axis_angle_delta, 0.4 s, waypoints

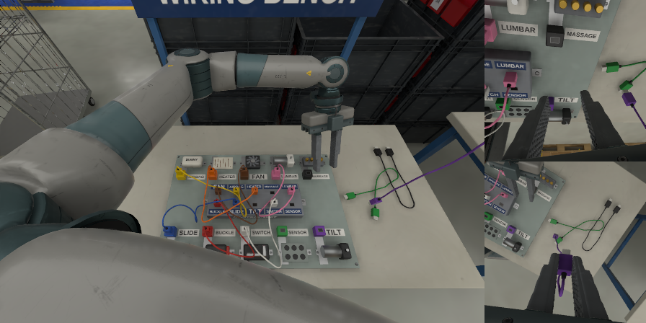R 528 -301 472, 0 1 -100, 66 -75 0, 19. L 497 -118 136, -44 -30 -85, 56 -83 0, 45. Base. Head 19 57. Camera 123 20 644, 51 17 -84, 32 -95 0

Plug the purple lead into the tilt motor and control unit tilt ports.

right position: 0.0 0.1 -0.1; gripper: 0.0
left position: 0.0 0.2 0.1
base: -0.1 0.0 0.0
